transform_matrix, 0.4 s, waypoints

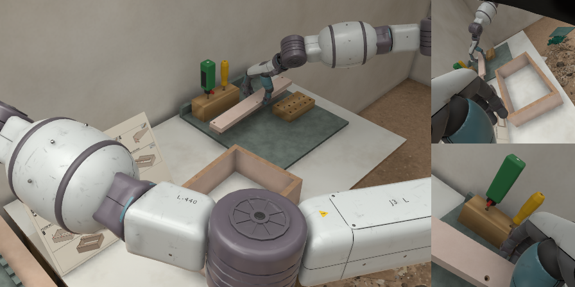R 806 -398 123, 0 0 -100, 98 -20 0, 47, tips 21 24 153, 33 92 154, 9 92 154. L 749 474 405, 0 0 -100, 8 100 0, 51, tips 21 -22 153, 30 -93 155, 6 -93 155. Base. Camera 190 902 1078, 40 -66 -63, -85 -52 0
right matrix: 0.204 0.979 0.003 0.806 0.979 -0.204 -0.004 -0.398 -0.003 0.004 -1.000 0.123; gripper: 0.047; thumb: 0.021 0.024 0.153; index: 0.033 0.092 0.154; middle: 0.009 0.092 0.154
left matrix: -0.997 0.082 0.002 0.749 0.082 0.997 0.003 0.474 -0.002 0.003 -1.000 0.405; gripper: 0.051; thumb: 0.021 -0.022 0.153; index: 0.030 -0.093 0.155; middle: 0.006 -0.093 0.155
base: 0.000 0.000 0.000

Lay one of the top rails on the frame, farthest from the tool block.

right matrix: 0.184 0.983 -0.016 0.722 0.983 -0.184 -0.004 -0.258 -0.006 -0.015 -1.000 0.156; gripper: 0.033; thumb: 0.025 0.065 0.140; index: 0.031 0.070 0.149; middle: 0.008 0.071 0.147
left matrix: -0.997 0.082 0.004 0.749 0.082 0.997 0.004 0.474 -0.004 0.004 -1.000 0.407; middle: 0.005 -0.093 0.155
